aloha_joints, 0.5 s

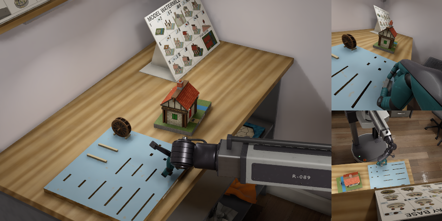R joints 0 87 44 -43 -76 117, 646 -127 886, 41 -8 -91, -20 -98 0, 8, tips 18 27 104, 18 67 105, 7 32 71, -8 28 65, -17 31 57. Torso joints 592. Base. Camera 345 1084 1954, 20 -80 -56, -97 -24 -2
[-0.001, 1.513, 0.044, -0.744, -1.320, 2.048, 0.09, 0.018, 0.027, 0.104, 0.018, 0.067, 0.105, 0.007, 0.032, 0.071, -0.008, 0.028, 0.065, -0.017, 0.031, 0.057, 0.592, 0.000, 0.000, 0.000]

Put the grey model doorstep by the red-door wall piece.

[0.106, 1.516, 0.036, -0.723, -1.241, 1.951, 0.00, 0.018, 0.032, 0.102, 0.019, 0.061, 0.103, 0.007, 0.033, 0.070, -0.008, 0.028, 0.063, -0.016, 0.031, 0.057, 0.592, 0.000, 0.000, 0.000]
